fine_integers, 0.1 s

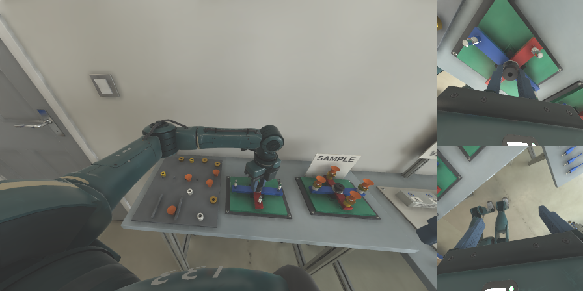R 331 -279 258, 0 0 -100, 0 -100 0, 110. L 474 47 63, 0 0 -100, 80 -61 0, 29. Base. Camera 108 36 505, 72 33 -61, 42 -91 0
33070,-27937,25800,31415,-26,11,11000,47424,4659,6348,-28138,-13926,11,2879,0,0,0

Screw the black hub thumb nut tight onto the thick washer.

33081,-27947,25795,31417,-29,6,11000,47534,4692,6356,-30728,-6437,3,25,-19,-8,0
